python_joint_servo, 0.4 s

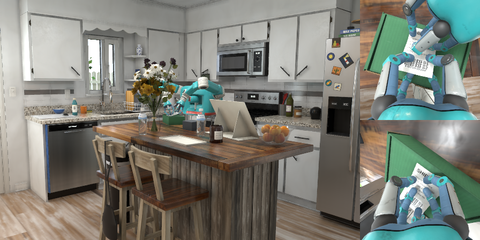R joints 108 36 -105 93 -53 39 14, 459 11 1025, 1 46 -89, -71 -62 -33, 23, tips 0 -19 123, 18 0 122, 0 18 123, -18 0 123. L joints 104 35 -91 126 -119 75 64, 398 26 1038, 55 -13 -83, 43 -81 41, 36, tips 0 25 123, 24 0 123, 0 -25 123, -25 0 123. Torso joints 489. Base. Camera 2560 2239 1340, -70 -70 -12, -71 71 0
right.servo_j([1.882, 0.635, -1.838, 1.624, -0.926, 0.680, 0.252])
right.gripper.move(0.023)
right.move_thumb(0.000, -0.019, 0.123)
right.move_index(0.018, 0.000, 0.122)
right.move_middle(0.000, 0.018, 0.123)
right.move_ring(-0.018, 0.000, 0.123)
left.servo_j([1.821, 0.611, -1.596, 2.201, -2.077, 1.314, 1.115])
left.gripper.move(0.036)
left.move_thumb(0.000, 0.025, 0.123)
left.move_index(0.024, 0.000, 0.123)
left.move_middle(0.000, -0.025, 0.123)
left.move_ring(-0.025, 0.000, 0.123)
torso.move(0.489)
base.move(0.000, 0.000, 0.000)

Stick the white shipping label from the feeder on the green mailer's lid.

right.servo_j([1.871, 0.626, -1.845, 1.621, -0.934, 0.670, 0.252])
right.gripper.move(0.024)
right.move_index(0.019, 0.000, 0.123)
right.move_ring(-0.019, 0.000, 0.123)
left.servo_j([1.819, 0.612, -1.597, 2.202, -2.079, 1.313, 1.116])
left.gripper.move(0.035)
left.move_thumb(0.000, 0.024, 0.123)
left.move_middle(0.000, -0.025, 0.124)
